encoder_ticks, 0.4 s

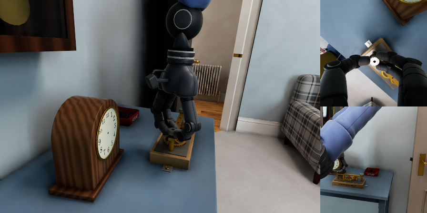R joints 127 17 -124 126 -53 16 -133, 581 -11 82, 0 0 -100, 83 -55 0, 12, tips 0 -19 158, 15 15 160, -15 16 160. Torso joints 539. Base. Camera 443 401 299, 38 -87 -32, -91 -42 7
3488,2244,638,3477,1443,2233,530,12,0,-19,158,15,15,160,-15,16,160,539,0,0,2048

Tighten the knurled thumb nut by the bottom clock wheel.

3464,2258,668,3473,1408,2229,1027,0,0,-14,156,15,10,157,-15,11,158,540,0,0,2048
